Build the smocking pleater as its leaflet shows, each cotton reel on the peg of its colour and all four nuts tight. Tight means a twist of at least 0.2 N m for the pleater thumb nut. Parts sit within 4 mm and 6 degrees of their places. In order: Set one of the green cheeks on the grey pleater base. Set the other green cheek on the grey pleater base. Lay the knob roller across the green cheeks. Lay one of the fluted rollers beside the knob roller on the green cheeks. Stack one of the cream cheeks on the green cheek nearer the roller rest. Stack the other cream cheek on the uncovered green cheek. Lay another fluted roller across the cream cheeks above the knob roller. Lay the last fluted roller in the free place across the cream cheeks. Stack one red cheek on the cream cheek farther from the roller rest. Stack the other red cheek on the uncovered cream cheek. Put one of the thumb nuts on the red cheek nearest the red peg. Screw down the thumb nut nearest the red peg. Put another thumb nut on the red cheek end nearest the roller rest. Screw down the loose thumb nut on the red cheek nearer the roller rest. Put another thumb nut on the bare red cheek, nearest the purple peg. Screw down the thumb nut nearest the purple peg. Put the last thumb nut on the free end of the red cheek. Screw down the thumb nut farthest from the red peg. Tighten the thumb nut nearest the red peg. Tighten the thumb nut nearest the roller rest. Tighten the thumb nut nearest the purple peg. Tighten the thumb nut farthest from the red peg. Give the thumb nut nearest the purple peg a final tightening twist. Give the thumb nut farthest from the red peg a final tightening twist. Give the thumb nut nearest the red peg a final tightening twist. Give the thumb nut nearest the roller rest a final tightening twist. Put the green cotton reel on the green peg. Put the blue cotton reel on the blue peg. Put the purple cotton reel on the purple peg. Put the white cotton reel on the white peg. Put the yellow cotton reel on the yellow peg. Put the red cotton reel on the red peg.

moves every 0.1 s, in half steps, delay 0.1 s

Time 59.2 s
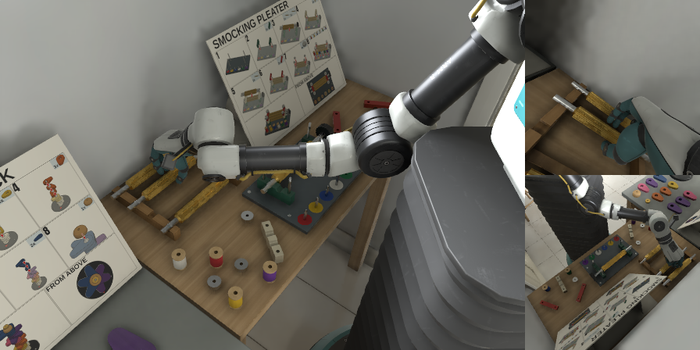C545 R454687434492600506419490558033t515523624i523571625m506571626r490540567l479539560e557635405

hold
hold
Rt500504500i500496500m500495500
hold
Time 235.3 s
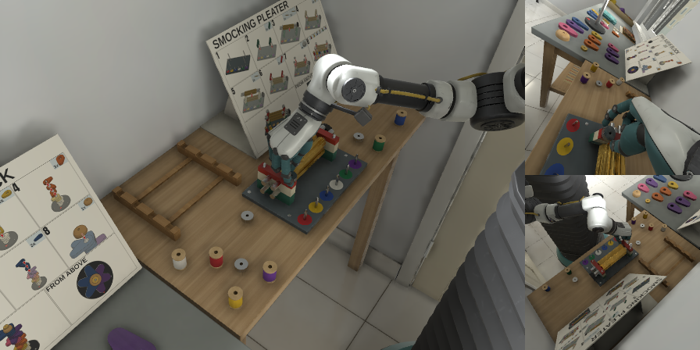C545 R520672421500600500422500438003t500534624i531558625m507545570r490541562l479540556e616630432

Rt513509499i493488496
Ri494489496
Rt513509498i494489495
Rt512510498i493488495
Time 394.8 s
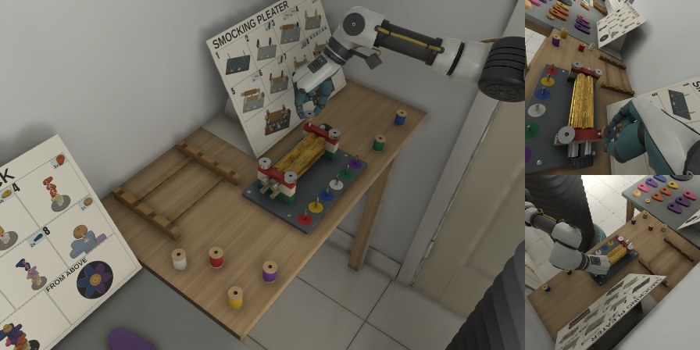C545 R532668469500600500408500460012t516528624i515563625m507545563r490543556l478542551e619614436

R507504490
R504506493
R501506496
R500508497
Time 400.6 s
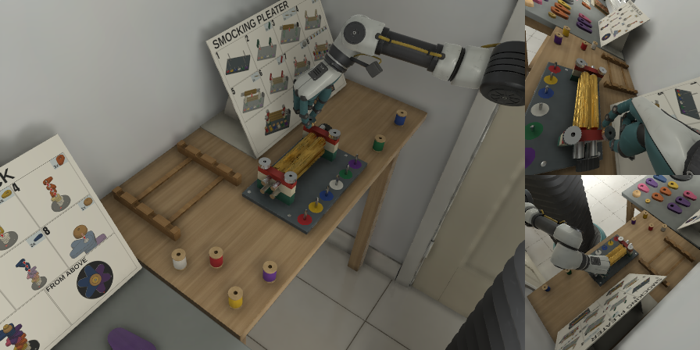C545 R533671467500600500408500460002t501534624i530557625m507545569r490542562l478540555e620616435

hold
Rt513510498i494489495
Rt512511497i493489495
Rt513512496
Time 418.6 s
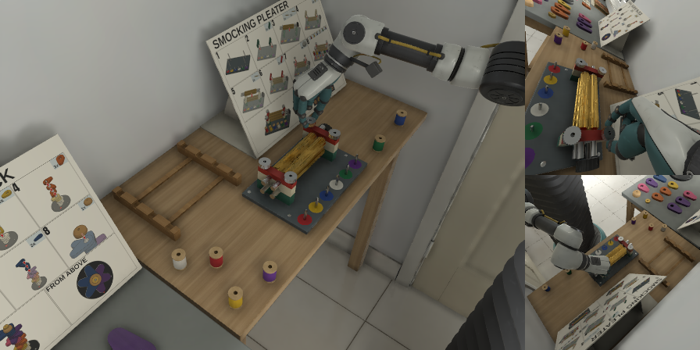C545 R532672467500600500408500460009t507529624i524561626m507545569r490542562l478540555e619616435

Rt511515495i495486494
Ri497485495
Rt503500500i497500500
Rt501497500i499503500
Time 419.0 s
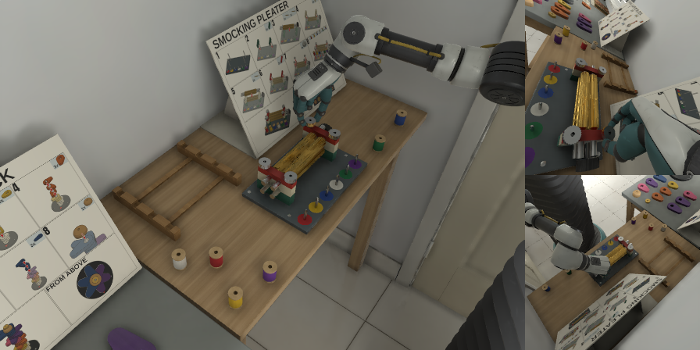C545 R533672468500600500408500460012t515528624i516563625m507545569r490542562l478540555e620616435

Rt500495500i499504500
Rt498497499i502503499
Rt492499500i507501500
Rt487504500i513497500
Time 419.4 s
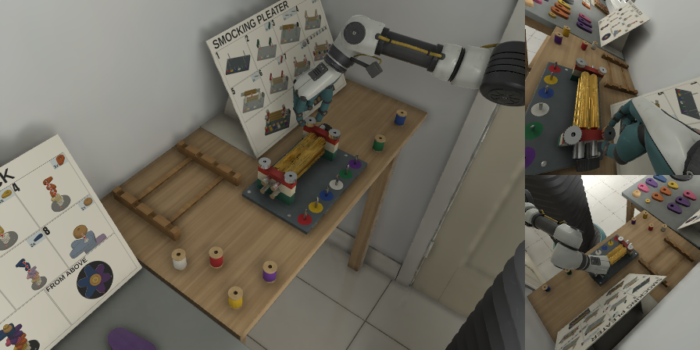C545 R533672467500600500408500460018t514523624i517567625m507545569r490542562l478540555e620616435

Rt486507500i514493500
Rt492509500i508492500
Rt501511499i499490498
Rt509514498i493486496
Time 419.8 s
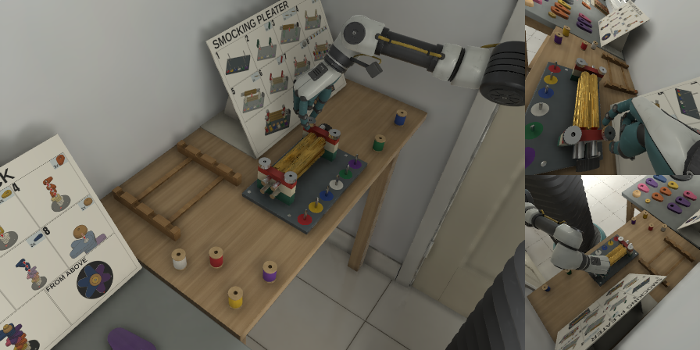C545 R533672467500600500408500460007t499531624i531560625m507545569r490542562l478540555e620616435

Rt512514498i492485495
Rt513509499i494488496
Ri493489496
Rt513509498i493489495
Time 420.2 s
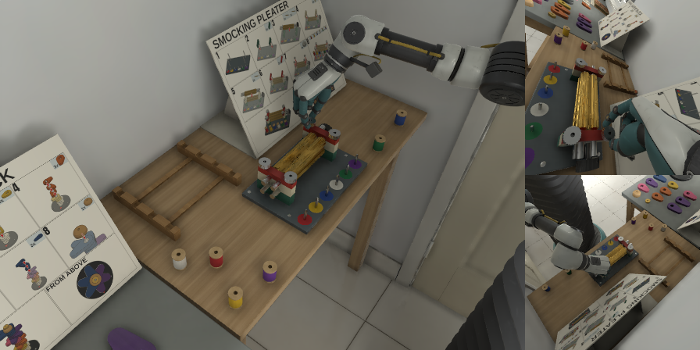C545 R532672467500600500408500460003t502534624i529558625m507545569r490542562l478540555e619616435

Rt514510497i493488495
Rt514512496i494488494
Ri495487494
Rt512514495i495486494
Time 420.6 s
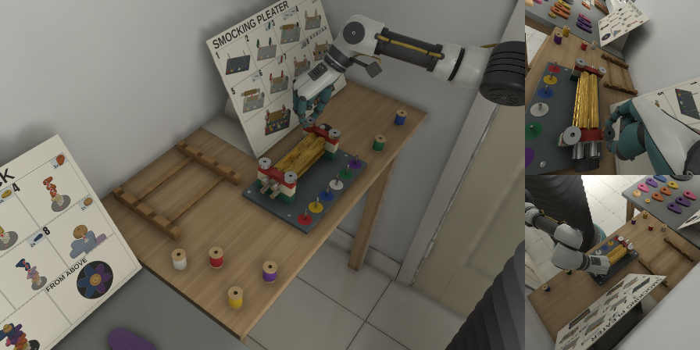C545 R532672467500600500408500460009t508529624i522562626m507545569r490542562l478540555e619616435

R503496497t511515495
Ri498485495
Rt502498500i498501500
Rt500495500i499504500
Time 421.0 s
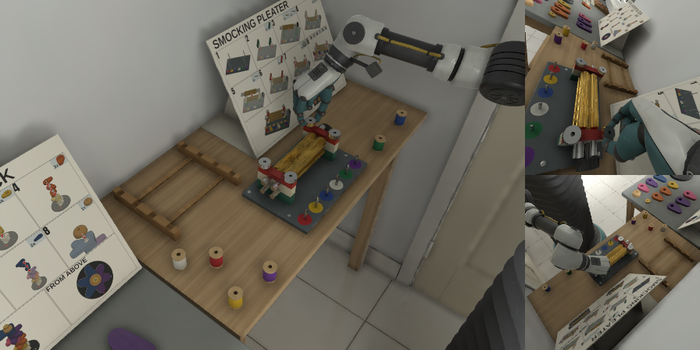C545 R533672468500600500408500460012t516528624i515563625m507545569r490542562l478540555e620616435

Ri501504500
Rt495498500i506502500
Rt488502500i511499500
Rt485506500i514494500
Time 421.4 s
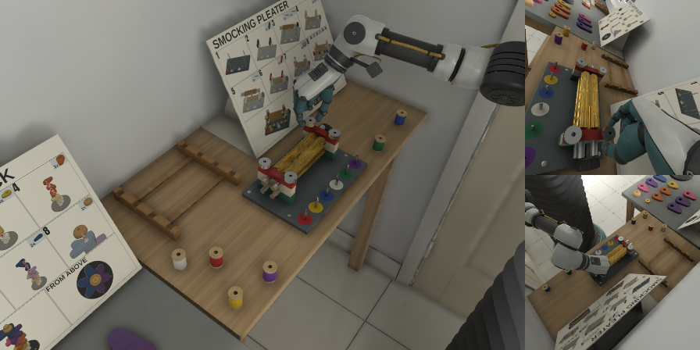C545 R533672467500600500408500460018t512523624i519567625m507545569r490542562l478540555e620616435

Rt489508500i511493500
Rt497509499i503491499
Rt506513499i495488497
Rt511515498i492485495
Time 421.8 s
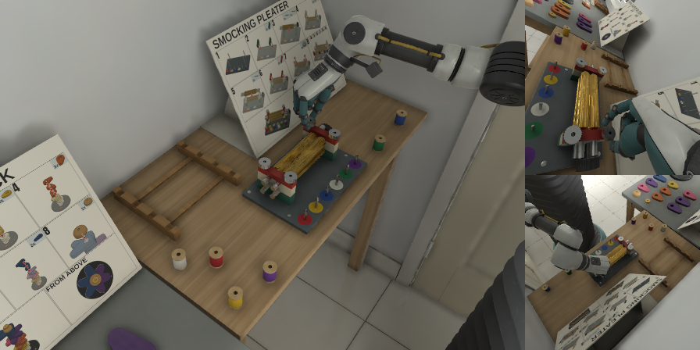C545 R533672467500600500408500460004t500532624i531559625m507545569r490542562l478540555e620616435

Rt513509499i493488496
hold
Rt513509498i493489495
Rt513510497i493488495
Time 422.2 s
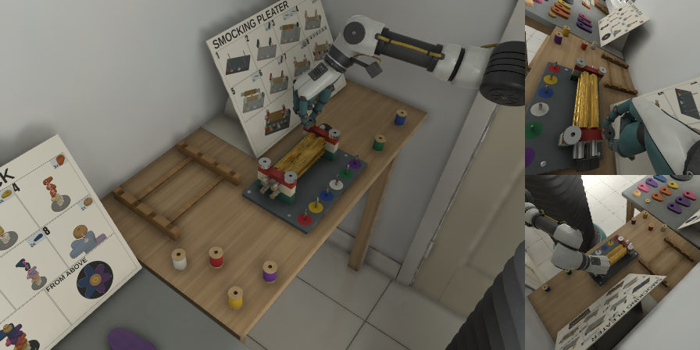C545 R533672468500600500408500460005t504532624i528559626m507545569r490542562l478540555e619616435

Rt513512496i493488494
Ri493487495
Rt511514495
Rt511515495i496486495
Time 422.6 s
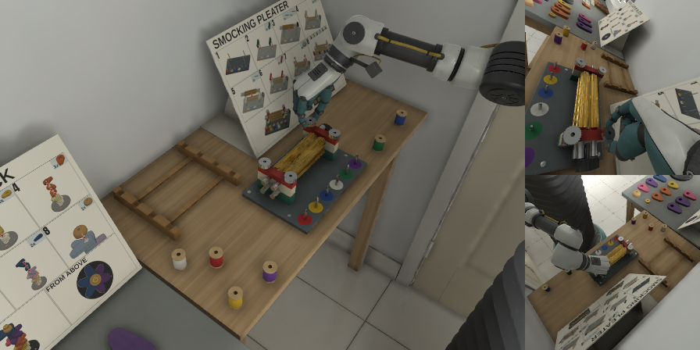C545 R532672467500600500408500460010t510528624i521562626m507545569r490542562l478540555e619616435

R503496497t509516495i498485495
Rt503500500i497501500
Rt501497500i499504500
Rt500496499i500505499
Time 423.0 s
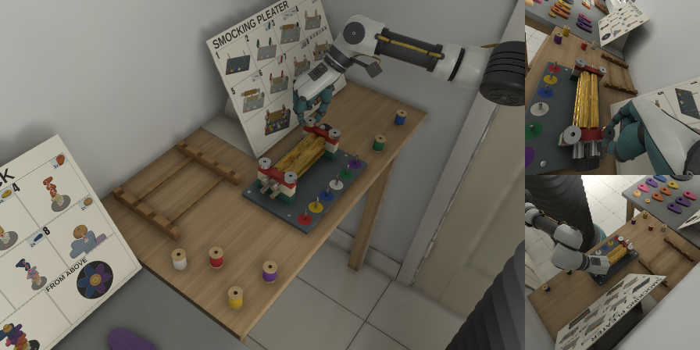C545 R533672468500600500408500460013t515526624i516564626m507545569r490542562l478540555e620616435

Rt497497499i503503499
Rt491500500i509500500
Rt486504500i513495500
Rt486507500i513493500
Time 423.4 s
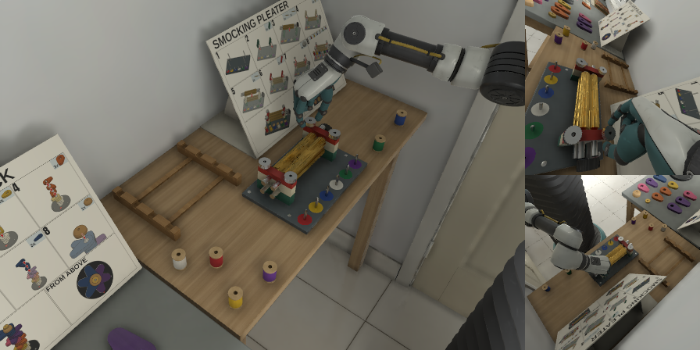C545 R533672467500600500408500460017t509524624i522567625m507545569r490542562l478540555e620616435

Rt493509500i506492500
Rt503511499i498489498
Rt510514498i492486496
Rt511514498i492486495
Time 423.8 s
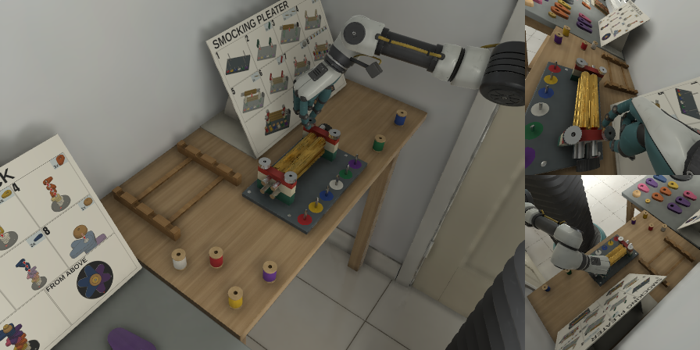C545 R533672467500600500408500460003t501533624i530558625m507545569r490542562l478540555e620616435

Rt513509499i494489496
Ri494489496
Rt514509498i493489495
Rt513511497
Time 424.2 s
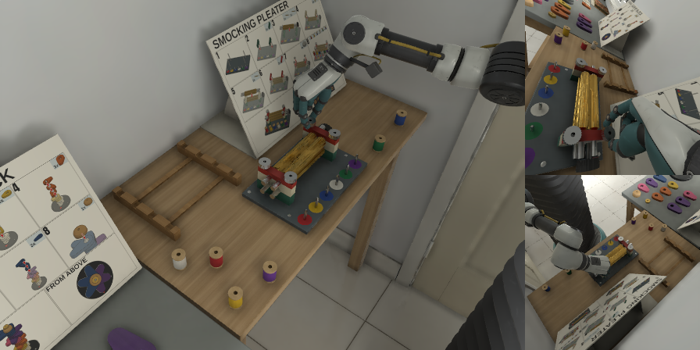C545 R533672467500600500408500460005t504532624i527559626m507545569r490542562l478540555e619616435

Rt513512496i494487494
Rt512514495i494487494
Rt512515495
Ri497485495
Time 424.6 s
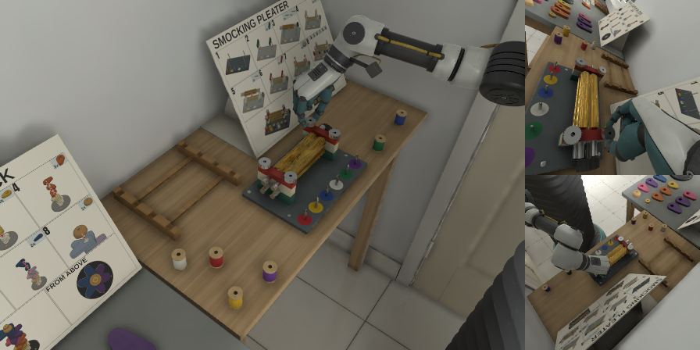C545 R532672468500600500408500460011t511528624i520563625m507545569r490542562l478540555e619616435

Ri499485495
Rt501498500i498502500
Rt500495500i499504500
Rt498495500i501504500
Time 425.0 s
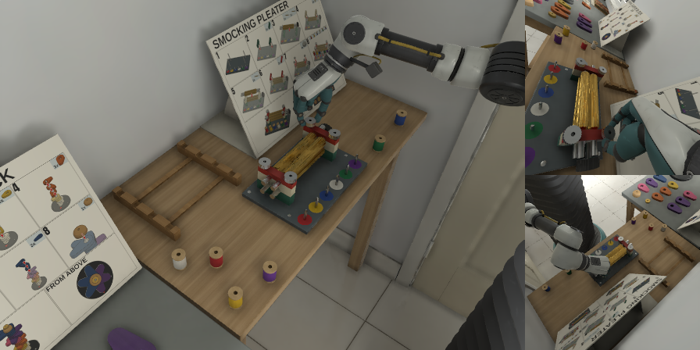C545 R533672468500600500408500460013t515526624i515565625m507545569r490542562l478540555e620616435

Rt493498500i507502500
Rt487503500i512498500
Rt486507500i514494500
Rt490508499i509492499
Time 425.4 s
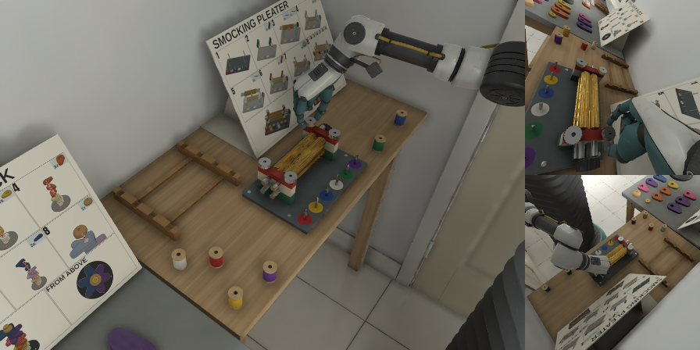C545 R533672467500600500408500460016t505525625i525566626m507545569r490542562l478540555e620616435

Rt499510499i501490499
Rt508513499i495487497
Rt512514498i492485496
Rt513509499i493488496
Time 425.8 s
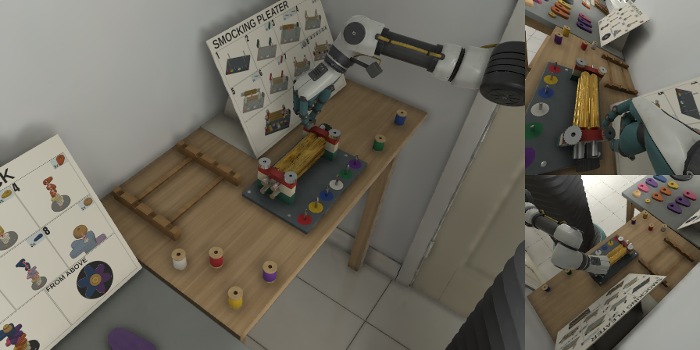C545 R533672467500600500408500460002t501534624i530557625m507545569r490542562l478540555e620616435

hold
Rt513509498i493489495
Rt513511497
Rt513512496i493488494
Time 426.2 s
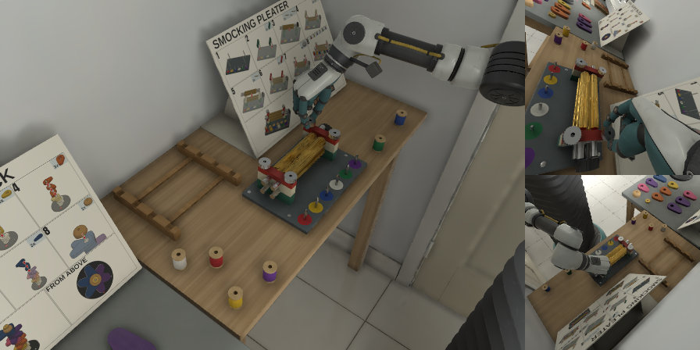C545 R532672467500600500408500460007t505531625i526559626m507545569r490542562l478540555e619616435

Rt513513495i494487494
Rt512514495i495486494
Rt510516495i496485495
Ri498485495
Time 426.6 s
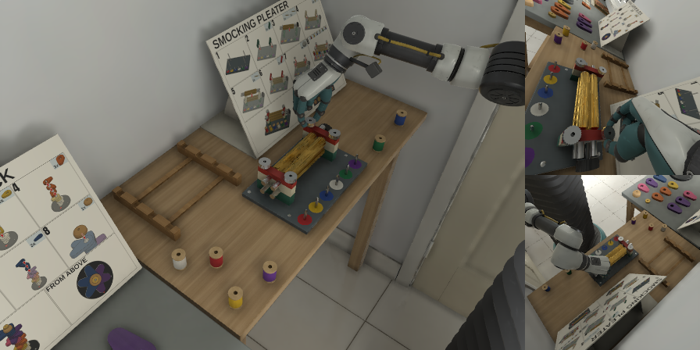C545 R532672468500600500408500460011t513528624i519563626m507545569r490542562l478540555e619616435

Rt502499500i497501500
Rt501496500i499504500
Rt500496500i500504500
Rt496497500i504503500
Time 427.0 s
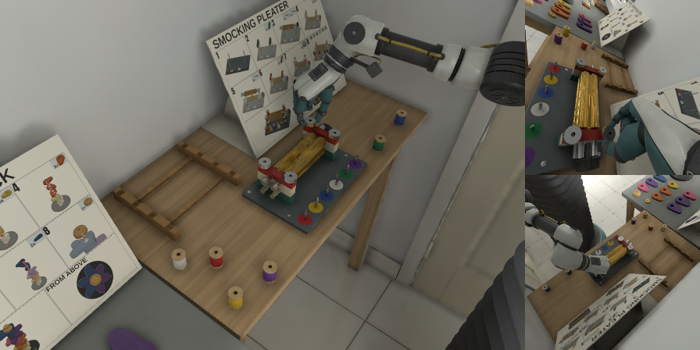C545 R533672467500600500408500460015t515525624i515566626m507545569r490542562l478540555e620616435

Rt489501500i510499500
Rt485505500i514495500
Rt487508499i512493499
Rt496509499i505492499
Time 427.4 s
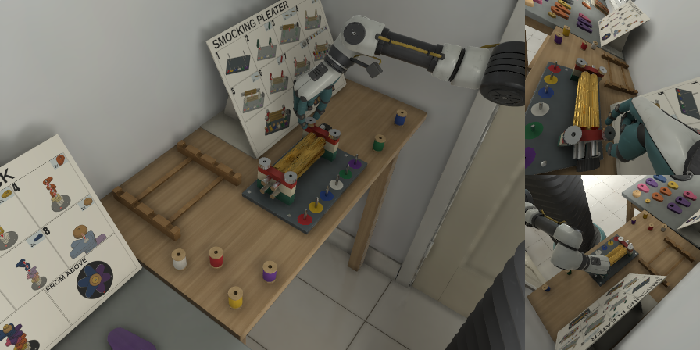C545 R533672467500600500408500460013t502526624i528564626m507545569r490542562l478540555e620616435

Rt505512499i497489497
Rt511514499i492485496
Rt513509499
Ri493489496
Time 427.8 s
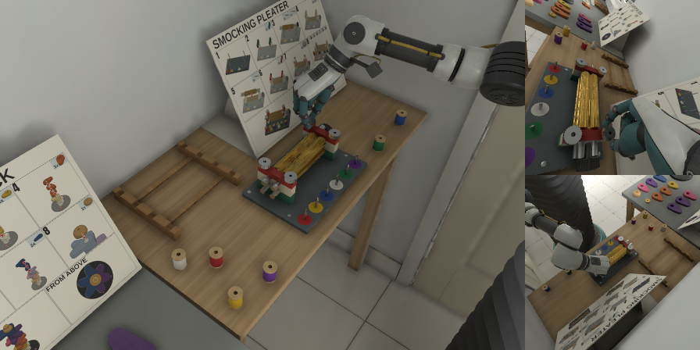C545 R533672467500600500408500460002t501534624i529558625m507545569r490542562l478540555e620616435

Rt513509498
Rt512511498i493489495
Rt512512497
Rt513513496i494487494
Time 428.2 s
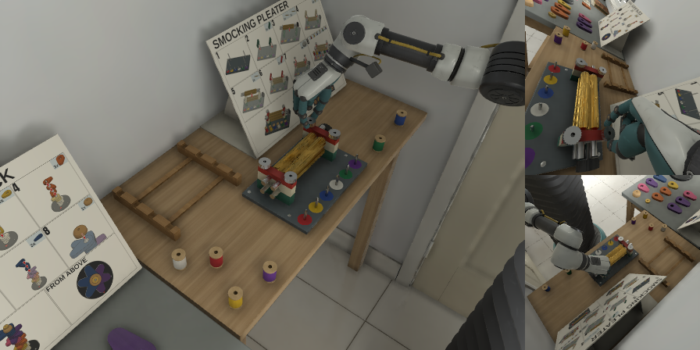C545 R532672467500600500408500460007t506530625i525560626m507545569r490542562l478540555e619616435

Rt512514495i494487494
Rt512515495
Ri497485495
Rt503500499i497500500
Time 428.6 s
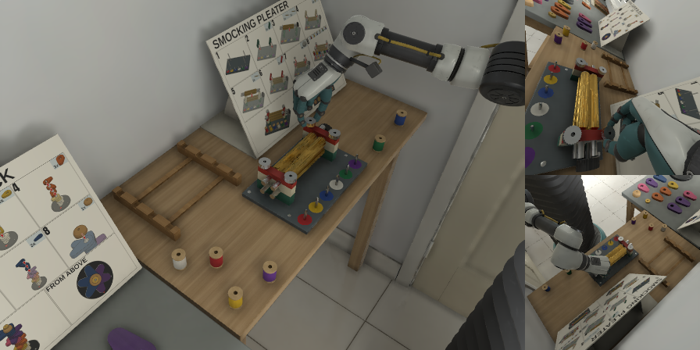C545 R533672468500600500408500460011t514528624i518563625m507545569r490542562l478540555e619616435

Rt501497499i498503500
Rt501495500i499504500
Rt498497500i502503500
Rt492499500i508501500
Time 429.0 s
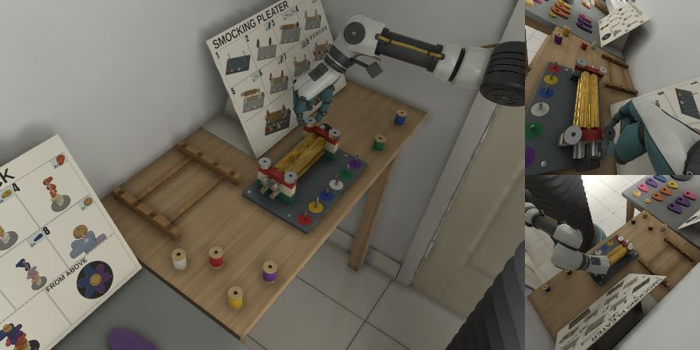C545 R533672467500600500408500460017t515524624i515567625m507545569r490542562l478540555e620616435

Rt486504500i513496500
Rt485507500i513493500
Rt492508500i508492499
Rt501511499i499490498
